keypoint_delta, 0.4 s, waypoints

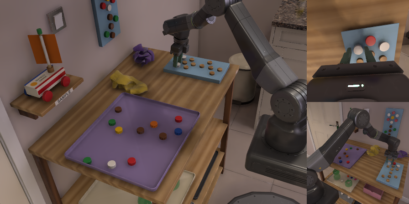R 75 865 1441, -12 99 6, 50 0 87, 40. Base. Camera 1750, -3 61 79, 100 6 0

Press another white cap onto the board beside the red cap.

R485489510528502482528503482 B500500500
